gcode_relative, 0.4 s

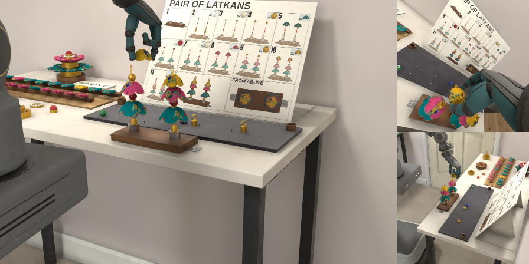R 485 -38 176, -10 5 -99, 89 -44 -11, 23, tips 12 14 104, 13 63 105, 5 37 60. Camera -422 -512 344, 89 35 -31, 36 -93 0

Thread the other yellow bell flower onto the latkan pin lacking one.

G91 G1 X-13.2 Y17.1 Z-8.0 A0.0 B0.0 C-2.5 S19.3
